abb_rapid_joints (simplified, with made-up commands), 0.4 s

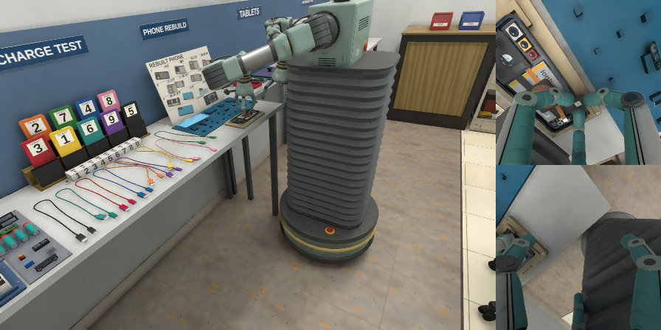R joints 87 -3 -104 129 -141 103 85, 270 59 860, 13 4 -99, -94 -30 -14, 140, tips 0 -78 146, 68 39 146, -67 39 146. L joints 69 42 -88 124 -148 106 47, 404 170 817, 8 0 -100, 100 -3 8, 17, tips 0 17 132, 15 -7 132, -14 -7 132. Torso joints 349. Base. Camera -328 1200 1310, 49 -68 -54, -84 -54 -8
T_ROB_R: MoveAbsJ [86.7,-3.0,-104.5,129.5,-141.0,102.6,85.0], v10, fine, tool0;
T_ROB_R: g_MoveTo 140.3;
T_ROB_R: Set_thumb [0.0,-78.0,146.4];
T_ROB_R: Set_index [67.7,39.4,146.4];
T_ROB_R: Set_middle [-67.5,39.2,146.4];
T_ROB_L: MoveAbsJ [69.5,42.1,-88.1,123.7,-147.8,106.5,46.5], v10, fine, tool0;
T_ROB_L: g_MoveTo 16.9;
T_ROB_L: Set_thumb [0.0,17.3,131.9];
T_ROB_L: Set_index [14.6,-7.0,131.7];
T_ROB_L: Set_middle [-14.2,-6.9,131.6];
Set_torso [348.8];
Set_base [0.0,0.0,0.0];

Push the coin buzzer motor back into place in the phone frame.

T_ROB_R: MoveAbsJ [84.2,-10.5,-104.7,119.1,-140.8,101.6,83.7], v150, fine, tool0;
T_ROB_R: g_MoveTo 140.2;
T_ROB_R: Set_thumb [0.0,-78.2,146.1];
T_ROB_R: Set_index [67.2,39.5,146.3];
T_ROB_R: Set_middle [-67.2,39.4,146.2];
T_ROB_L: MoveAbsJ [69.4,42.1,-88.1,123.7,-147.8,106.4,46.5], v10, fine, tool0;
T_ROB_L: g_MoveTo 2.3;
T_ROB_L: Set_thumb [0.0,15.1,131.4];
T_ROB_L: Set_index [10.6,-5.4,129.4];
T_ROB_L: Set_middle [-10.3,-5.3,129.4];
